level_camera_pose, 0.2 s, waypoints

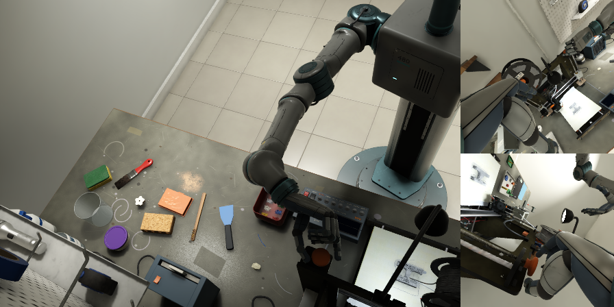R 16 839 221, 0 25 -97, 100 -5 -1, 27, tips 15 16 122, 15 79 123, 6 36 87, -9 31 78, -18 32 70. L 367 696 343, 0 100 0, 54 0 84, 93, tips 15 10 122, 21 -103 119, 4 -105 123, -13 -106 119, -28 -102 98. Camera 2063, -18 85 49, 98 21 0
R504710305500525403600495499027t500500500i500500500m500500500r500500500l500500500 L592674336500600500554500584093t500500500i500500500m500500500r500500500l500500500

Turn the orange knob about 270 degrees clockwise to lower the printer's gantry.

R504710305500525403600495499021t500504500i500495500r500500499
